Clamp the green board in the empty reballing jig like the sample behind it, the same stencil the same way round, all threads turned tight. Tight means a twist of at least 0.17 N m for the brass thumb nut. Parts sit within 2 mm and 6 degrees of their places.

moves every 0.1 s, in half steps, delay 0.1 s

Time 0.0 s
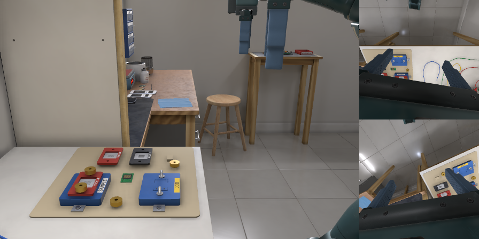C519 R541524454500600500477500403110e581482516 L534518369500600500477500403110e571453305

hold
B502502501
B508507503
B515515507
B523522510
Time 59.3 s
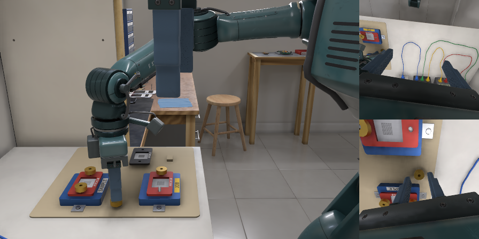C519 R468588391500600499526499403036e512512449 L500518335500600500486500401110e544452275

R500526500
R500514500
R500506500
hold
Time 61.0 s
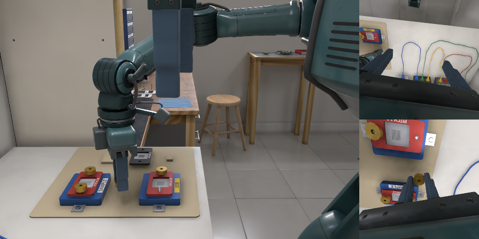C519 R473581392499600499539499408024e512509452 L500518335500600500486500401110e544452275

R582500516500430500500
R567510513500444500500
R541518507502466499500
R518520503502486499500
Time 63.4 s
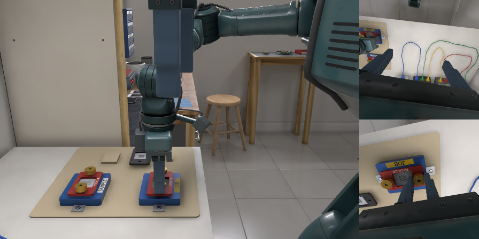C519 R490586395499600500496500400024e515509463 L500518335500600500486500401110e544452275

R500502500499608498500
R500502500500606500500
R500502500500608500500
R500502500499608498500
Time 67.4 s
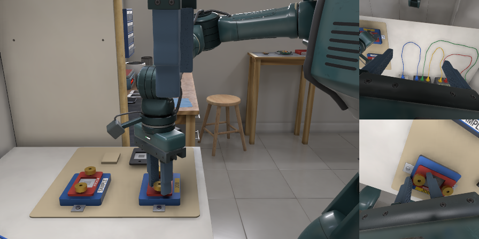C519 R490586395500600499430501571032e515513463 L500518335500600500486500401110e544452275

R500500500500390500500
R500500500500390500500
R500500500498390501500
R500500500498388501500
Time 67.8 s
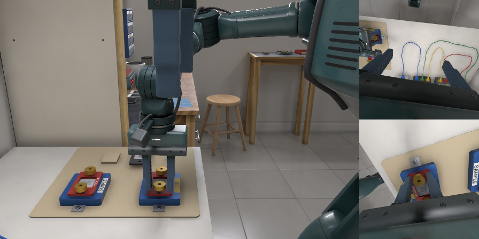C519 R490586395500600500400500496032e515511463 L500518335500600500486500401110e544452275

R498500501501388502500
R500500500501390502500
R500500500500390500500
R500500500500388500500
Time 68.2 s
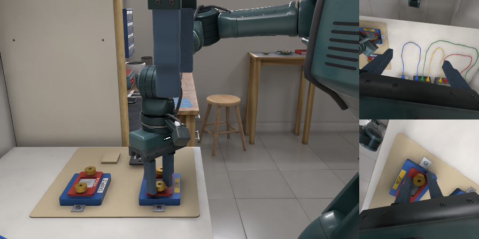C519 R490586395499600499436499423032e515510463 L500518335500600500486500401110e544452275

R500500500501388502500e499488498
R500500500501390502500
R500500500500390500500
R500500500500390500500
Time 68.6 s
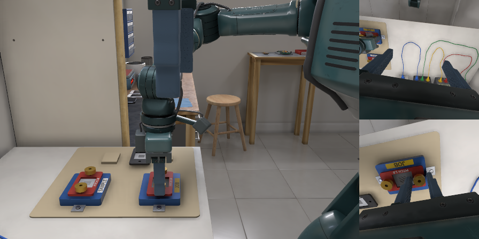C519 R490586395499600499515500401032e515509462 L500518335500600500486500401110e544452275

R500500500501388502500
R500500500501396502500
R500500500500436500500
R500500500500478500500
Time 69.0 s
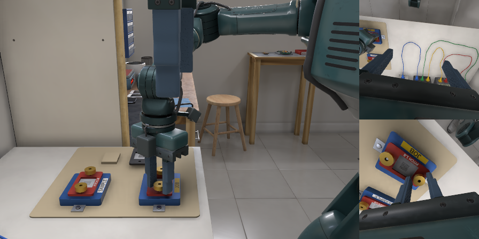C519 R490586395499600499582500443032e515508462 L500518335500600500486500401110e544452275

hold
R500500500500500500500
hold
R500500500500508500468
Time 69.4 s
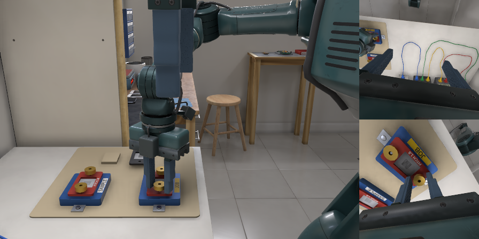C519 R490586395499600499588500452032e515508462 L500518335500600500486500401110e544452275

R500500500500546500500
R502500499499588498500
R499500498499608498500e500498500
R500500500500612500500
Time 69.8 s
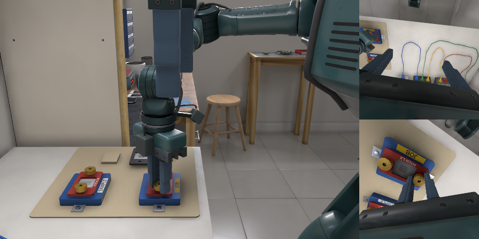C519 R490586395500600499558500419023e515509463 L500518335500600500486500401110e544452275

R500500500500612500500
R500500500499610498500
R500500500499610498500
R500500500499612498500
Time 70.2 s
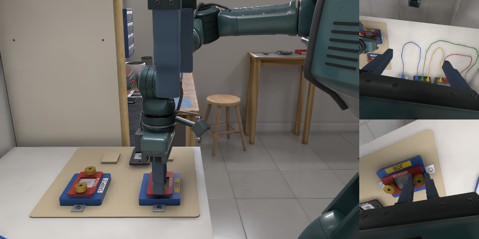C519 R490586395499600500479500402023e515509462 L500518335500600500486500401110e544452275

R498500501499612498500
R498500501499610498500
R498500501500612500500e500502500
R500500500500612500500
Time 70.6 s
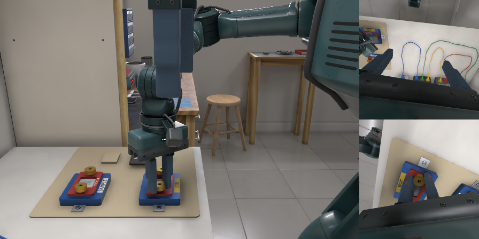C519 R490586395500600500413500450023e515511463 L500518335500600500486500401110e544452275

R500500500500610500500
R500500500499610498500
R500500500499612498500
R501500502500612500500
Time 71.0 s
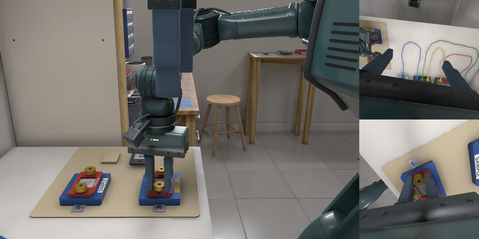C519 R490586395500600499405500531023e515512463 L500518335500600500486500401110e544452275

R501500502499612498500e500500500
R501500502499610498500
R501500502499610498500
R500500500499612498500
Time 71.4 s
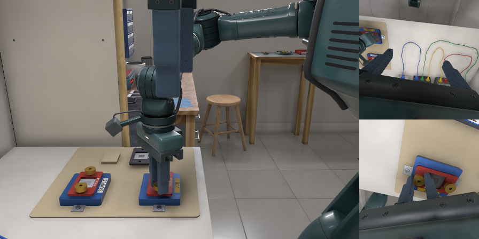C519 R490586395499600499460500591023e515512463 L500518335500600500486500401110e544452275

R500500500500612497500
R500500500499612498500
R500500500499610498500
R502500499499610498500
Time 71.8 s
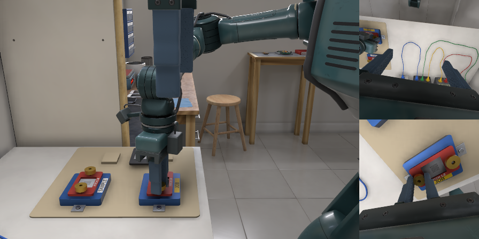C519 R490586395500600499541501591023e516515464 L500518335500600500486500401110e544452275

R502500499499612498500
R502500499499612498500e501506502
R502500499499610498500
R500500500499602498500
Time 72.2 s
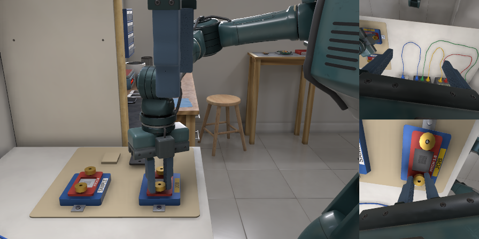C519 R490586395500600499595501530023e516517464 L500518335500600500486500401110e544452275

R500500500499564498500
R500500500500524500500
hold
hold
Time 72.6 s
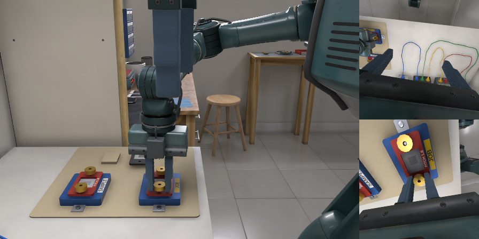C519 R490586395499600499600500491023e517518464 L500518335500600500486500401110e544452275

R500500500500454500510
R500500500500406500509
R500500500501390502500
R500500500501390502500
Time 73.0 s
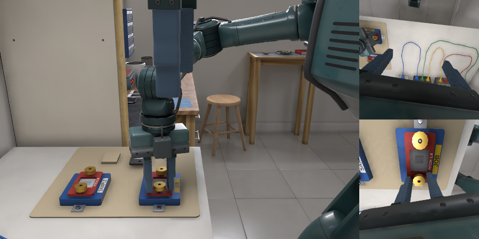C519 R490587395500600499594500535032e516518464 L500518335500600500486500401110e544452275

R500500500500388500500
R500500500500388500500
R500500500498390501500e496486495
R500500500500390503500
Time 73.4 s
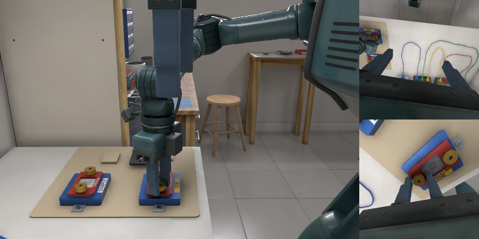C519 R490587395500600499536501593032e516516464 L500518335500600500486500401110e544452275

R500498500501390502500
R500500500500388500500
R500500500500388500500
R500500500501390502500
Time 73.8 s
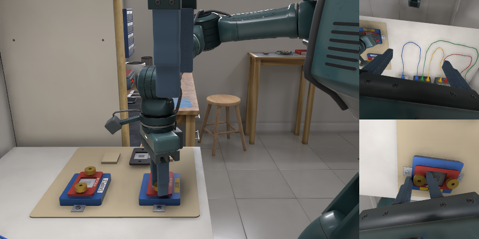C519 R490587395500600499455501589032e515513463 L500518335500600500486500401110e544452275

R500500500501390502500
R500500500500390500500
R500500500500388500500
R500500500498388501500
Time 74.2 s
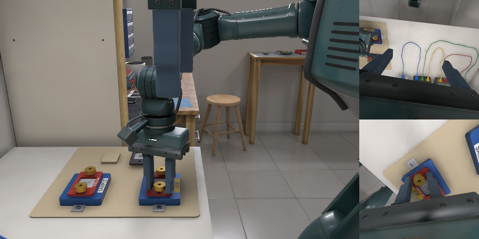C519 R490586395500600500404500527032e515512463 L500518335500600500486500401110e544452275

R500500500500390500500e499490498
R498500501501390502500
R500500500501388502500
R500500500500388500500
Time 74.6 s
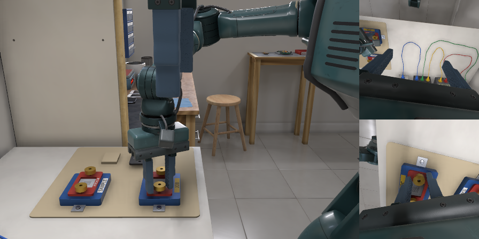C519 R490587395499600500416499446032e515510463 L500518335500600500486500401110e544452275

R500500500500390500500
R500500500500390500500
R500500500500390500500
R500500500501388502500
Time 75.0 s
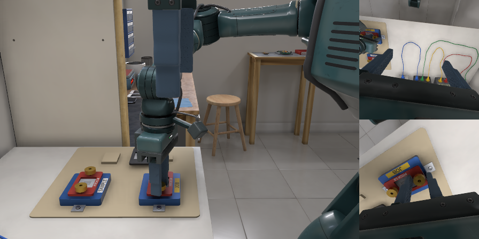C519 R490586395500600499483499401032e515510463 L500518335500600500486500401110e544452275

R500500500501388502500
R500500500500390500500e499488498
R499500498500390500500
R499498498500396500500
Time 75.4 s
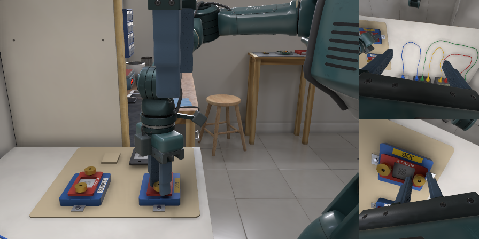C519 R490587395500600499562500422032e515508462 L500518335500600500487500401110e544453275

R500500500500434500500
hold
hold
hold
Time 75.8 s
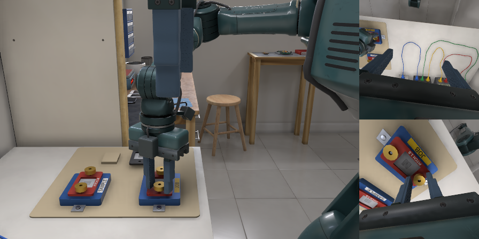C519 R490586395500600499588500452032e514508462 L500518335500600500486500401110e544453275

R500500500500546500468
R503500500500592500500
R503500500500610500500
R501500502499612498500
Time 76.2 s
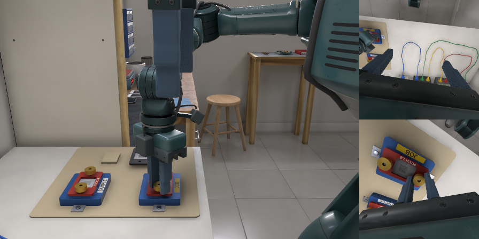C519 R490586395499600499559500419024e514508462 L500518335500600500486500401110e544453275

R501500502499612498500
R501500502499610498500
R501500502499610498500e500500500
R501500502499612498500
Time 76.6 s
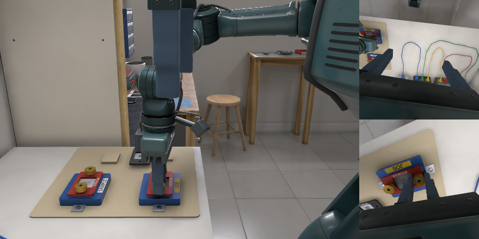C519 R490586395499600499479499402024e515509463 L500518335500600500486500401110e544453275

R501500502499612498500
R501500502499612498500
R501500502499612498500
R501500502499612498500
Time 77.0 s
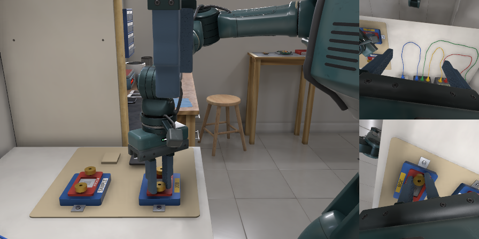C519 R490587395499600499413499451024e515510463 L500518335500600500486500401110e544452275

R501500502499610498500
R501500502500610497500e500502500
R501500502500612497500
R501500502500612497500
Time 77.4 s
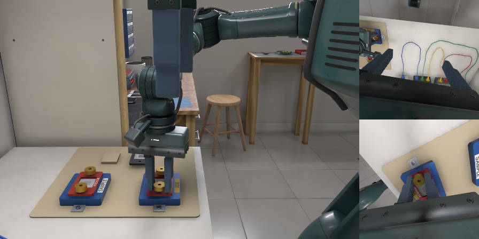C519 R490587395500600499405500531024e515512463 L500518335500600500486500401110e544452275

R501500502499612498500
R501500502499612498500
R501500502499612498500
R501500502500610497500
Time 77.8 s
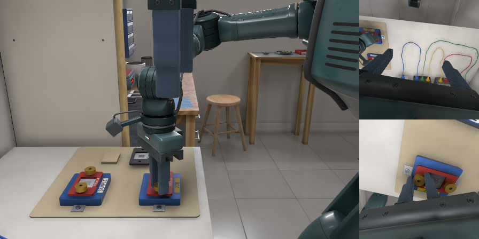C519 R490587395499600499460500592024e515513464 L500518335500600500486500401110e544452275

R501500502499610498500e501504502
R501500502499612498500
R501500502499612498500
R501500502499612498500
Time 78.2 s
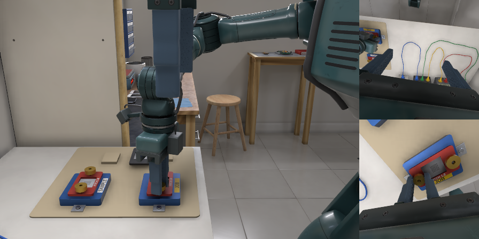C519 R490587395499600499541501591024e516515464 L500518335500600500486500401110e544452275

R501500502499612498500
R501500502499610498500
R501500502499610498500e501506502
R501500502499604498500
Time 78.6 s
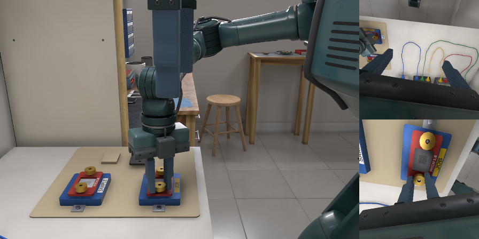C519 R490587395499600499595501530024e516517464 L500518335500600500486500401110e544452275

R501500502500564497500
R501500502502524499500
hold
hold
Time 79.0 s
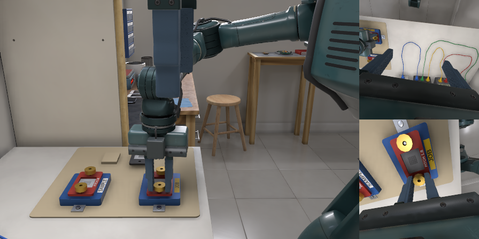C519 R490587395499600499600501491024e517518464 L500518335500600500486500401110e544452275

R501500502500452500510
R501500502500406500508
R501500502501388502500
R499500498501388502500
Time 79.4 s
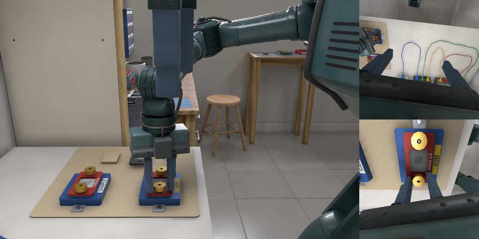C519 R490587395500600499594501534032e516518465 L500518335500600500486500401110e544452275

R500500497501388502500
R500500500500388500500
R500500500500390500500
R500500500500390500500e496484495
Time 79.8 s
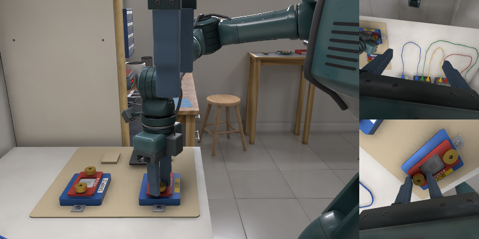C519 R490587395500600499536501593032e516516464 L500518335500600500486500401110e544452275

R500500500501388502500
R500500500500388503500
R500500500498390501500
R498498501500390500500
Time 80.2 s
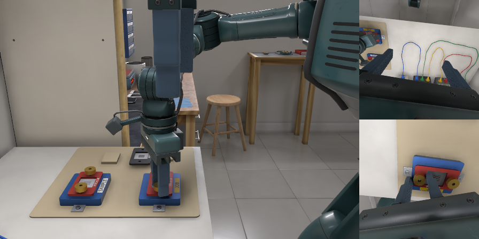C519 R490587395500600499455500589032e515513463 L500518335500600500486500401110e544452275

R498500501500390500500
R500500500501388502500
R500500500501388502500
R500500500500390500500
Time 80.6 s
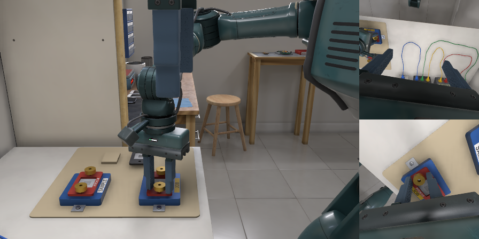C519 R490587395500600500404500526032e515512463 L500518335500600500486500401110e544452275

R500500500500390500500
R500500500500388500500
R500500500500388500500e499488498
R500500500501390502500
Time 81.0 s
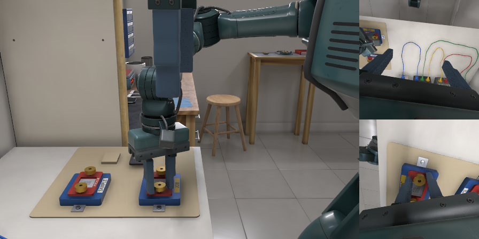C519 R490587395500600500416500446032e515511463 L500518335500600500486500401110e544452275

R500500500500390503500
R500500500500388500500
R500500500500388500500
R500500500500390500500
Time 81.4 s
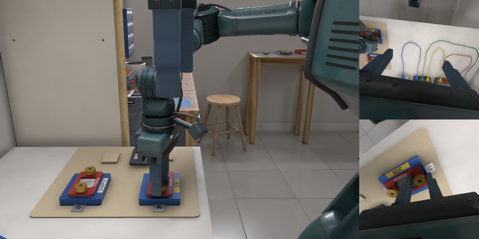C519 R490587395500600499484499401032e515509463 L500518335500600500486500401110e544452275

R500500500501390502500
R500500500501390502500
R500500500500388500500
R499500498500396500500
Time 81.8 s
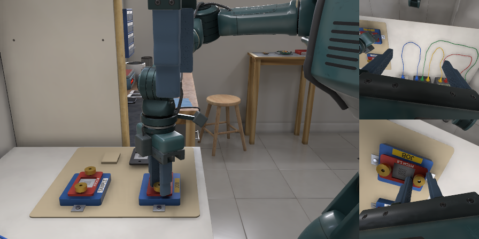C519 R490587395500600499562500422032e515509462 L500518335500600500486500401110e544452275

R500500500500436500500
R500500500500478500500
hold
hold
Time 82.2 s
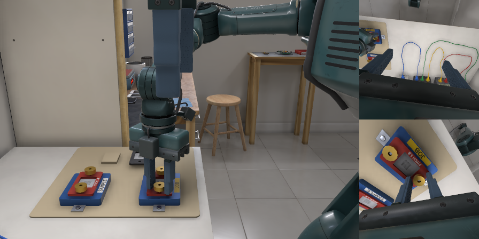C519 R490587395500600499588500452032e515508462 L500518335500600500486500401110e544452275

R500500500500546500468
R502500499500592500500e500498500
R502500499500610500500
R500498500500612500500
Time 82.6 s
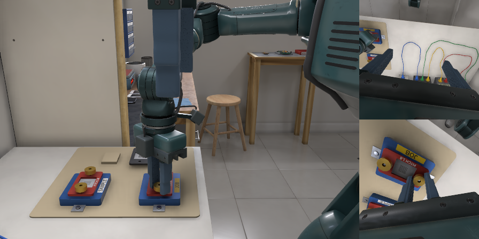C519 R490587395500600499558500419024e515508462 L500518335500600500486500401110e544452275

R500498500499612498500
R500500500499610498500
R500500500499610498500e500502500
R500500500499612498500
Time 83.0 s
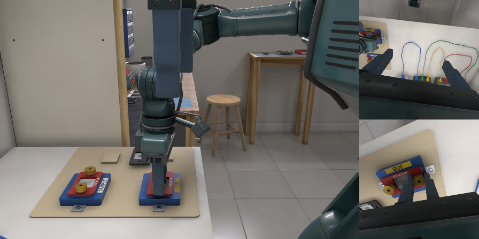C519 R490587395500600500479499402023e515510462 L500518335500600500486500401110e543452275

R500500500499612498500
R501500502500610500500
R501500502500610500500
R501500502499612498500
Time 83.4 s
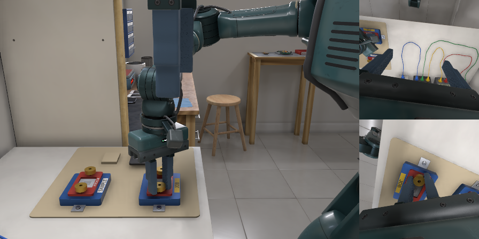C519 R490587395499600500413499450023e515510463 L500518335500600500486500401110e544452275

R501500502499612498500e500502500
R501500502499612498500
R501500502500612497500
R501500502500610497500
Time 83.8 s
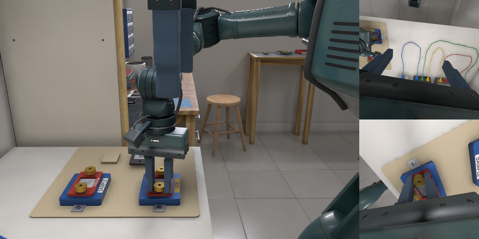C519 R490587395499600499405500532023e515511463 L500518335500600500486500401110e544452275

R501500502499610498500
R501500502499612498500
R503500500500612497500
R503500500500610497500e500500500
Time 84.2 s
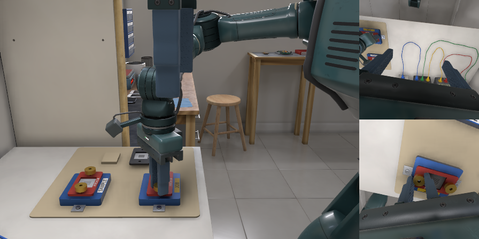C519 R490587395499600499460500592023e515513463 L500518335500600500486500401110e544452275

R503500500499610498500
R503500500499612498500
R503500500499612498500
R503500500499610498500
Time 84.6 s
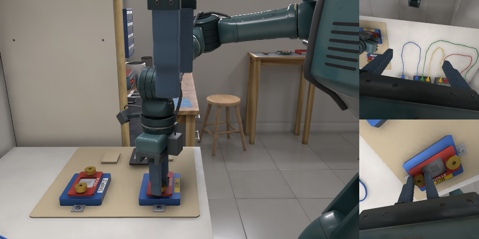C519 R490587395499600500542501591023e516514464 L500518335500600500486500401110e544452275

R503500500499610498500
R503500500499612498500
R503500500499612498500
R502500499499602498500
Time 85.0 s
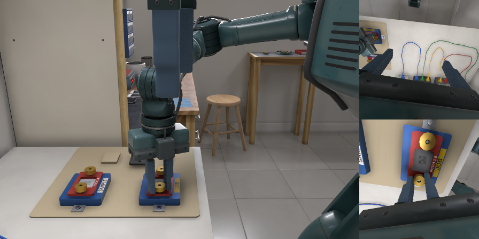C519 R490587395499600500595501530023e516517464 L500518335500600500486500401110e544452275

R502500499499564498500
hold
R502500499499504498500
hold
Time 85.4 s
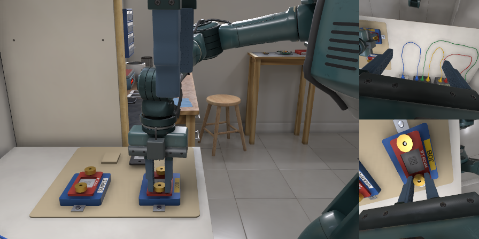C519 R490587395499600499600501492023e517519464 L500518335500600500486500401110e544452275

R502500499500492500510
R502500499500454500509
R500498500500412500500e497484500
R500500500500392500500
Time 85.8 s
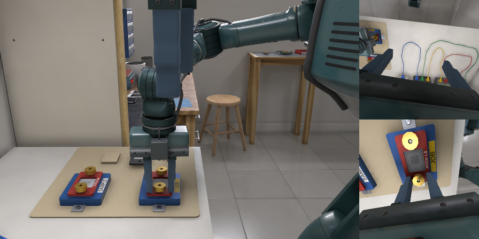C519 R490587395500600499599501515032e517519464 L500518335500600500486500401110e544452275

R500500500500390500500
R500500500500390500500
R498498501498388501500
R500500500498388501500
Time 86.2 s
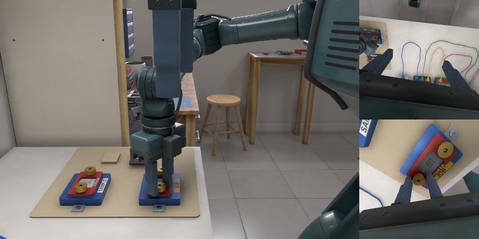C519 R490587395500600499555501583032e516516464 L500518335500600500486500401110e544452275

R500500500501390502500
R500500500501390502500
R500500500501388502500e496484495
R500500500500388500500
